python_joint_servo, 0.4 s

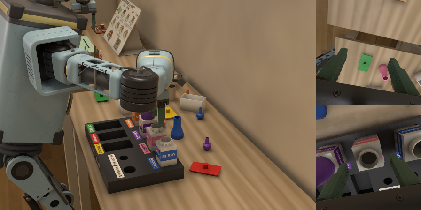R joints 108 76 -98 135 -95 85 69, 329 -322 157, 1 0 -100, -17 -99 0, 71. L joints 103 85 -66 119 99 -108 -64, 349 435 293, 0 0 -100, 99 -17 0, 71. Torso joints 476. Base. Camera -287 -1472 829, 43 80 -43, 88 -48 -1
right.servo_j([1.888, 1.330, -1.709, 2.357, -1.659, 1.485, 1.202])
right.gripper.move(0.071)
left.servo_j([1.789, 1.476, -1.147, 2.074, 1.736, -1.880, -1.120])
left.gripper.move(0.071)
torso.move(0.476)
base.move(0.000, 0.000, 0.000)

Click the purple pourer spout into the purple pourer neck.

right.servo_j([1.912, 1.206, -1.628, 2.063, -1.568, 1.557, 1.058])
right.gripper.move(0.055)
